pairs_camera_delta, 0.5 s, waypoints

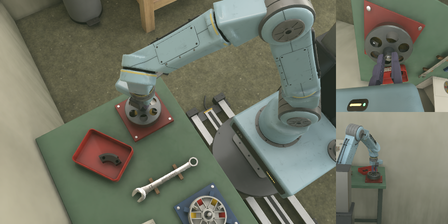R -69 -22 868, -1 39 92, 88 45 -18, 16. Camera 1692, 1 -39 -92

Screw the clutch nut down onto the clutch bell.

position x=-7 y=+4 z=-2 rotation rx=-0.6 ry=+24.1 rz=+56.5 grip=-16
